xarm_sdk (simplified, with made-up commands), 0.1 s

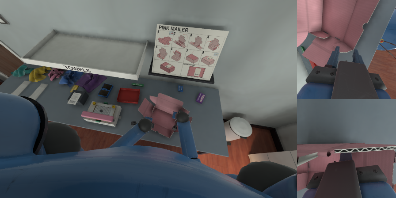R 455 -161 85, 44 -5 -90, -12 -99 0, 0. L 343 55 108, 35 -3 -94, -93 10 -35, 44. Base. Head 10 60. Camera 92 14 917, 49 9 -87, 17 -98 0
right.set_servo_cartesian([455.4, -160.7, 85.4, 179.9, -26.1, -6.8])
right.set_gripper_position(0)
left.set_servo_cartesian([343.0, 54.8, 108.2, -159.5, 0.2, -95.9])
left.set_gripper_position(401)
base.move(0.0, 0.0, 0.0)
head.move(10.0, 60.0)

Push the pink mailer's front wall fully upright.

right.set_servo_cartesian([458.2, -162.6, 76.9, 179.8, -26.0, -6.7])
right.set_gripper_position(8)
left.set_servo_cartesian([345.2, 54.1, 106.0, -159.8, 0.4, -95.8])
base.move(-0.2, -0.1, 0.0)
head.move(9.9, 60.0)
